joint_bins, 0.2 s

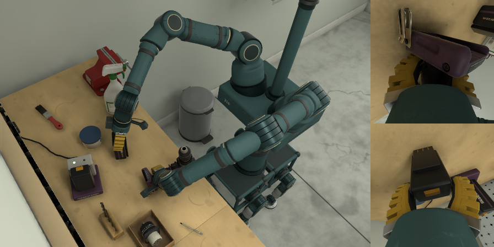R joints 19 53 35 79 -66 53 -113, 708 -183 98, 32 -2 -95, 46 88 14, 63. L joints 2 63 9 69 11 56 -13, 653 16 35, -12 -60 -79, -13 -78 61, 30. Torso joints 222. Camera 998 565 1234, -39 -46 -80, -79 61 3

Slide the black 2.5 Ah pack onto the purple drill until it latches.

128 126 129 128 130 130 127 156 128 128 128 128 128 128 128 0 128
